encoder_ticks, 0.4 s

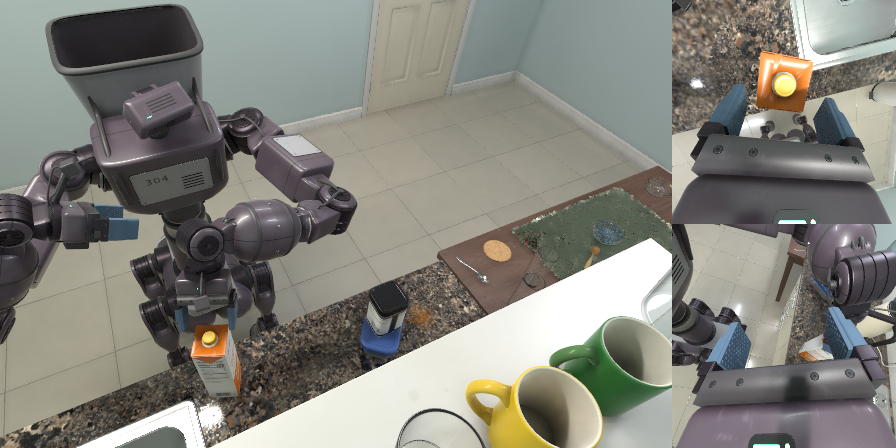R joints 68 48 -1 122 -65 84 -32, 467 -114 406, -6 88 -46, 88 27 39, 94. L joints 93 37 -51 101 -114 95 54, 646 -25 254, 44 -18 -88, -39 -92 0, 84. Torso joints 207. Camera 1115 -11 1007, -59 33 -74, 44 90 5
2827,2595,2032,3440,1310,3000,1680,94,3103,2464,1472,3193,748,3126,2665,84,207

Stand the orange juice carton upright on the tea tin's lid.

2828,2595,2032,3440,1311,3000,1680,94,3066,2435,1432,3141,693,3063,2638,84,207
